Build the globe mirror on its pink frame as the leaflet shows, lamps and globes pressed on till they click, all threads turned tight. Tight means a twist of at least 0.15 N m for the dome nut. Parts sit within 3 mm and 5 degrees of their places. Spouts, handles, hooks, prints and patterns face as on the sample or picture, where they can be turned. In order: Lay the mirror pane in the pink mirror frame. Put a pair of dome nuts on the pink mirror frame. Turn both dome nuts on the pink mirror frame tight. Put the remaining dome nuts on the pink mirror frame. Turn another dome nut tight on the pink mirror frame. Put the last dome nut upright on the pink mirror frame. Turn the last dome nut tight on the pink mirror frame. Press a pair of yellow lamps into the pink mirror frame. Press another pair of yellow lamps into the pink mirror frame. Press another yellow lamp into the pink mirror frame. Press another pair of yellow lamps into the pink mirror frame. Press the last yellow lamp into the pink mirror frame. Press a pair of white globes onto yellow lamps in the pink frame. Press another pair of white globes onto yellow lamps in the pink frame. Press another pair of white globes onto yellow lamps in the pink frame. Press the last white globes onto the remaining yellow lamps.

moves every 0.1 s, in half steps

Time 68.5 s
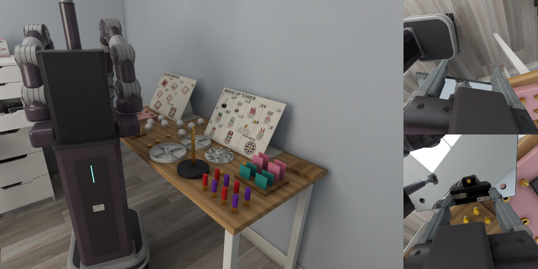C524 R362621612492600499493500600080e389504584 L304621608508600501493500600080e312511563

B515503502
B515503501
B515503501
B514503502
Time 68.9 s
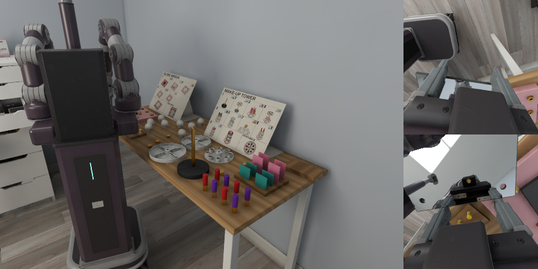C524 R359621618492600499493500600080e385504590 L301621613508600501492500600080e308511568

B513503502
B513502502
B513502501
B512502501
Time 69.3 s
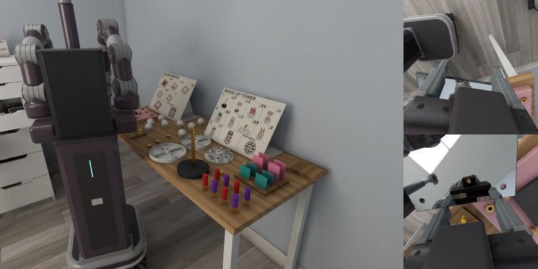C524 R356621623492600499492500600080e382504595 L298621618508600501492500600080e305511573

B511503501
B511503502
B511502501
B510502501
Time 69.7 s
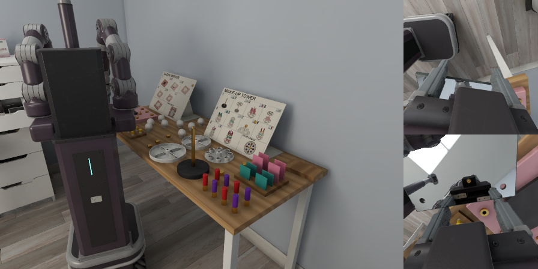C524 R352621627492600499492500600080e379504599 L295621621508600501491500600080e303511576

B510502501
B509502501
B509502501
B508502501
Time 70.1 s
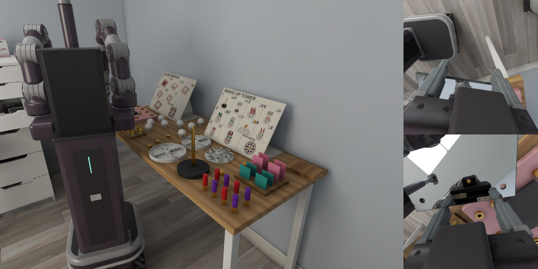C524 R350621630492600499492500600080e377504602 L293621624508600501491500600080e300511580

B507501501
B507501501
B506501501
B506501501
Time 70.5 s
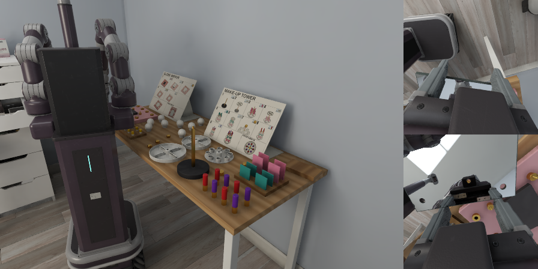C524 R348621633492600499491500600080e375504605 L291621627508600501491500600080e299511582

B505501500
B505501500
B504501500
B503501501
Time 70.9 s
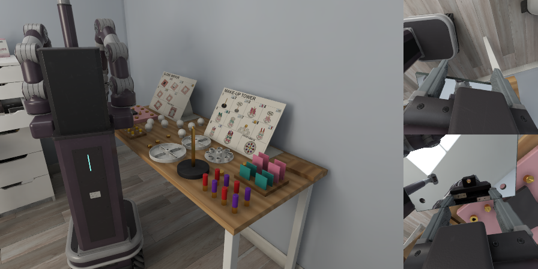C524 R347621634492600499491500600080e374504606 L289621629508600501491500600080e298511584

B503501501
hold
B502500500
hold
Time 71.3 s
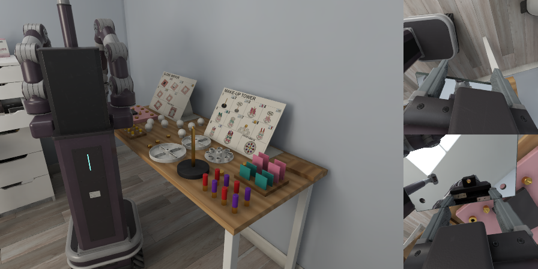C524 R346621635492600499491500600080e373504607 L289621630508600501490500600080e297511585

hold
hold
hold
R498494520499496506500 L530500503500496496500
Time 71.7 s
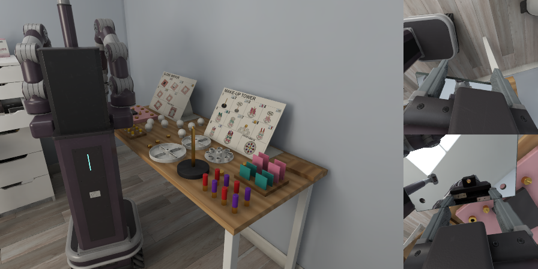C524 R347621635492600499490500600080e373504607 L289621630508600501490500599080e297511585

R514494538499492506500 L547500511500490496500
R530496556500486504500 L566500520501486494500
R541496567502484504500 L578500525501482494500
R544498574502484504500 L585500528501482494500
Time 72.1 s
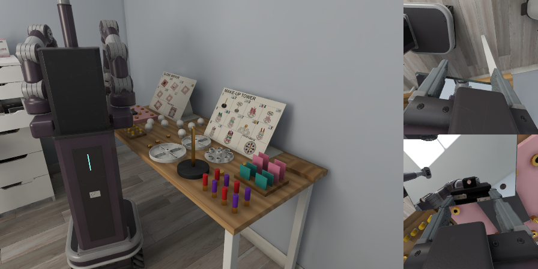C524 R356621647492600497478501598080e377505613 L299621634507600502477500597080e301512587

R546498574502484504500 L587500528501482494500
R544498574502484504500 L589498530503484494500
R544498574502484504500 L589498530503484494500
R542498571502486504500 L591498531503486494500
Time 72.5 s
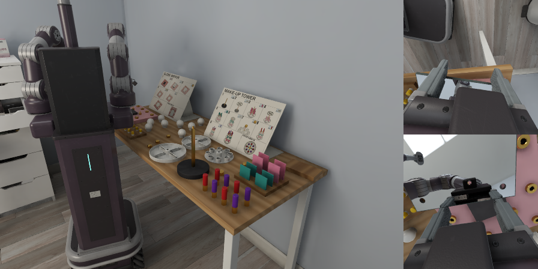C524 R369621662492600496462501592081e383509622 L314622641506600503461499592081e308513591

R542498569502488504500 L591498531501486492500
R542498569502488504500 L591496533501488492500
R542500569502488504500 L593496533503488494500
R540502569502488504500 L593498533503488494500
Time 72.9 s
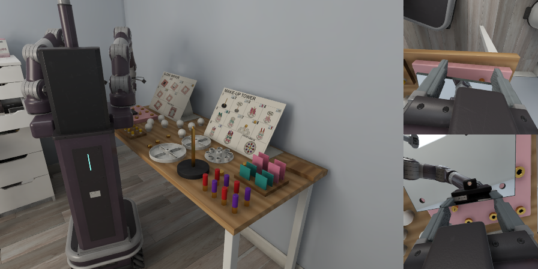C524 R381622677493600495448501585081e389514631 L330622647505600504447499585081e316516595

R537504565500490504500 L589502532503488494500
R528512552500492502500 L577510527503492492500
R518524538500496502500 L562520521503494492500
R507534523502500504500 L544530517
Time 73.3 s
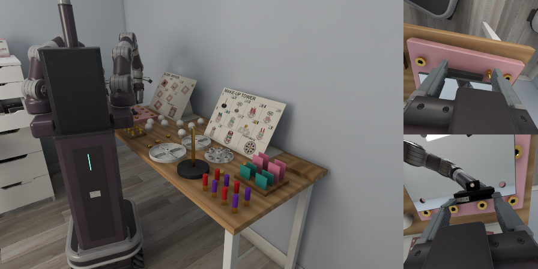C524 R388626689493600494438501579081e393521639 L342627652505600504437500578081e323521600

R501544510500506504500 L532538516505506494500
R496544500 L523538511
R491536495 L517530508
R489518493 L513514506
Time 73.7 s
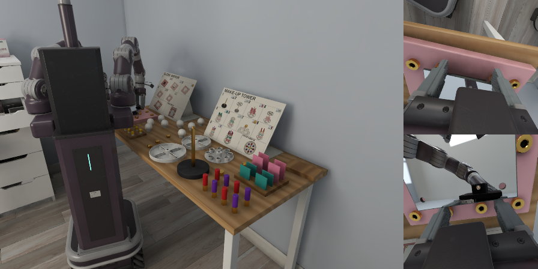C524 R390634690493600494438500579081e394527644 L344635653506600504437501578081e326527604

hold
R487500490 L512494503
hold
L511494505
hold
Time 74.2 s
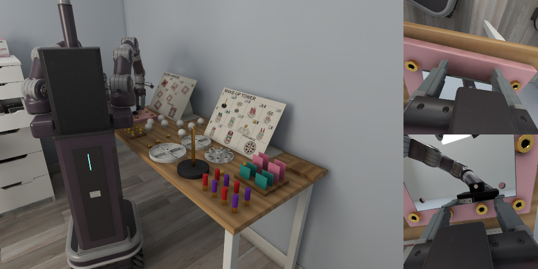C524 R390634690493600495438500579081e394527644 L344636653506600504437500578081e326528604

R489502493 L511496505
R489506493 L511498505
R489510491 L511500505
R489510491 L511502505
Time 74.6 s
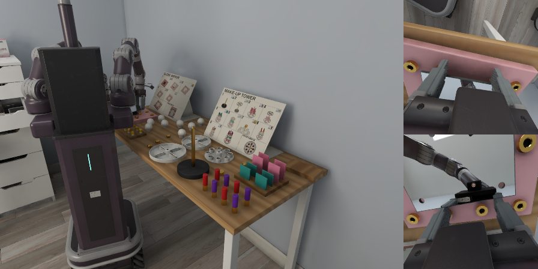C524 R390636690493600494438500579081e394528645 L344637653506600504437501578081e326528604

R489510489 L509502507
R489508487 L507500509
R490506483 L505498511
R492502483 L505496511504508496500
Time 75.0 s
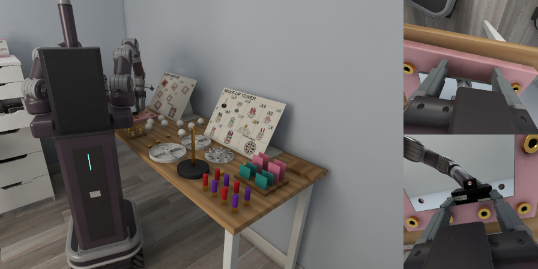C524 R390638689493600495439500579081e394529645 L343638654506600504438501579081e326529605

R492500483 L505496511504508496500
R492500483 L505496511
L507494511
hold
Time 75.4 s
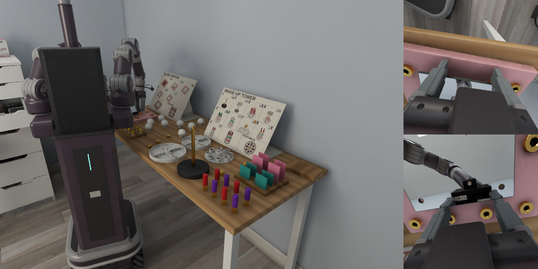C524 R390638688493600495441500580081e394528644 L343638654506600504440500580081e325530606

hold
hold
R491500487 L509494507
R491502487 L509496507
R491506487 L509498507
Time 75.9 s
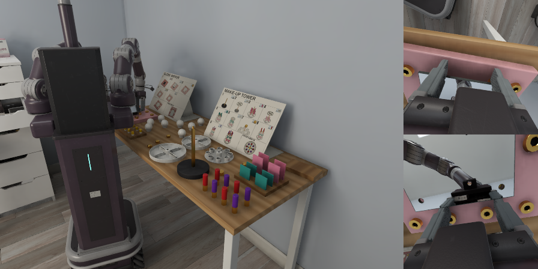C524 R390638688493600495441500581081e394528644 L343639654506600504441500580081e326530606

R491510487 L507500507
R491512487 L507500507
R491512489498500502500 L509500509
R491510489 L509500509
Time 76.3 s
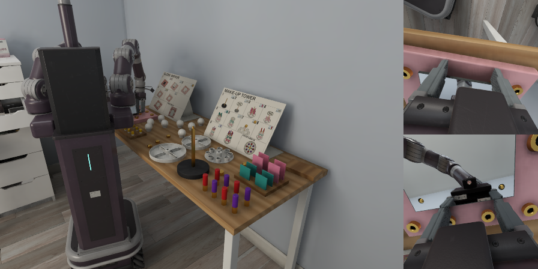C524 R390641688493600495441500581081e394530645 L343640654506600504441500580081e326531606

R491506489 L509498509
hold
hold
R493500491 L506494505
R497500494 L502492502
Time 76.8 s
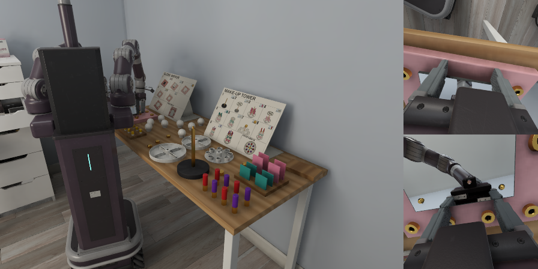C524 R390642688493600495441500581081e394531645 L343641654507600504441500580081e326531606

R499492494 L498486502
R500480496 L496476500
R498462496 L496460498
R495446493500500500462 L496446502502502500462
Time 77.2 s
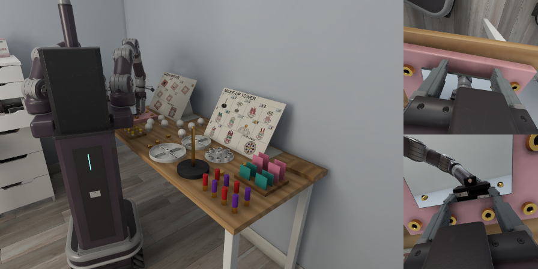C524 R390638688492600494441500581080e394528644 L342636654508600506441500581080e325528604

R482430480500502500500 L486436515500512502500
R466426462500506498500 L472436529498526502500
R446448441502510496500 L456454547497548506500
R430476425502512496500 L447476560499564508500
